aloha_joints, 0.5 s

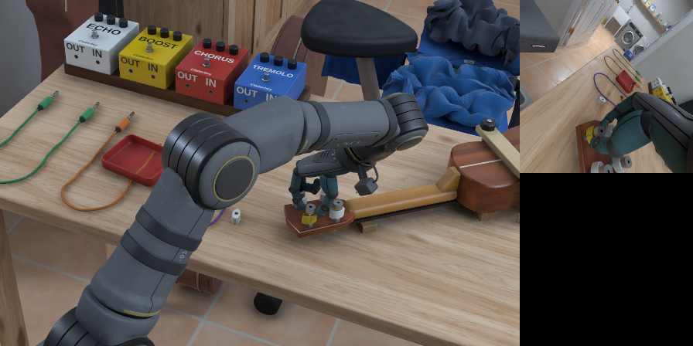R joints 6 32 -9 77 37 91 -122, 485 5 78, 0 -1 -100, -22 98 0, 10, tips 13 24 104, 14 55 105, 5 37 57. Torso joints 404. Base. Camera -300 -484 878, 62 47 -63, 63 -77 5
[0.098, 0.552, -0.151, 1.339, 0.644, 1.584, -2.131, 0.12, 0.013, 0.024, 0.104, 0.014, 0.055, 0.105, 0.005, 0.037, 0.057, 0.404, 0.000, 0.000, 0.000]

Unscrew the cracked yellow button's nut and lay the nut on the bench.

[-0.077, 0.094, -0.268, 1.966, 0.710, 0.713, -1.202, 0.12, 0.013, 0.024, 0.105, 0.013, 0.056, 0.105, 0.005, 0.036, 0.062, 0.404, 0.000, 0.000, 0.000]
